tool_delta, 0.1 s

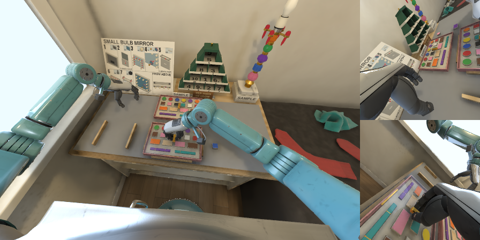R -29 513 274, -2 100 3, -99 -3 14, 7, tips 15 33 124, 21 54 125, 4 56 125. L -247 449 441, 0 100 0, -72 0 -70, 60, tips 15 -10 124, 21 -84 125, 4 -84 125. Base. Head 4 54. Camera 1331, 0 81 59, 100 0 0

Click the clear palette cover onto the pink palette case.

R500499514501500500493t502517494i499488495m500495498 L500500501500500500501t500500500i500500500m500500500 B500500500 E501499
